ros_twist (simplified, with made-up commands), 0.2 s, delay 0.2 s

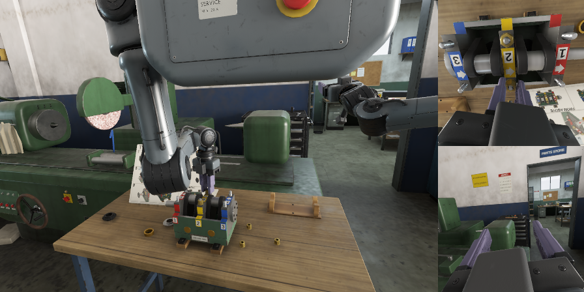R 535 -207 1333, 97 16 19, 14 -98 10, 80. L 351 238 972, 0 1 -100, 26 97 1, 21. Base. Camera -401 -48 1370, 92 28 -28, 28 -96 -5

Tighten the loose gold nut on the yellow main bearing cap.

right_twist: {linear: {x: 0.000, y: 0.000, z: 0.000}, angular: {x: 0.00, y: 0.00, z: 0.00}}
right_gripper: {position: 0.080}
left_twist: {linear: {x: 0.000, y: 0.001, z: 0.006}, angular: {x: 0.00, y: 0.00, z: 0.65}}
left_gripper: {position: 0.031}
cmd_vel: {linear: {x: 0.000, y: 0.000}, angular: {z: 0.00}}
